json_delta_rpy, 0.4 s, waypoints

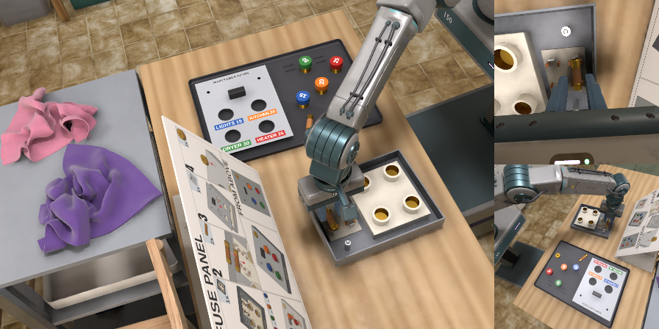R 676 327 55, 0 1 -100, 100 -1 0, 24. Camera 906 787 999, -11 -55 -83, -93 34 -11

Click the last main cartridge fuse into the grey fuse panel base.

{"arm": {"position": {"x": -15.4, "y": -59.4, "z": 49.8}, "rotation": {"roll": 0.0, "pitch": -0.1, "yaw": -8.7}, "grip": 0.27}}
